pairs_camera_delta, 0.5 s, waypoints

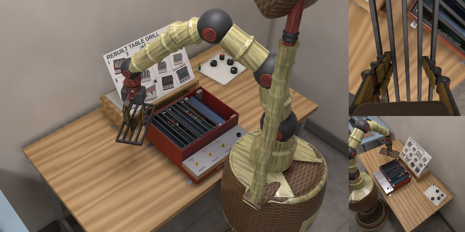R -162 18 1798, 0 71 70, 98 14 -15, 59. Base. Camera 1503, 0 -71 -70

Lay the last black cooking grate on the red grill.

position x=+170 y=-71 z=+61 rotation rx=+0.0 ry=-21.8 rz=-21.7 grip=-10 | base forward=+0 left=+0 turn_left=+0.0
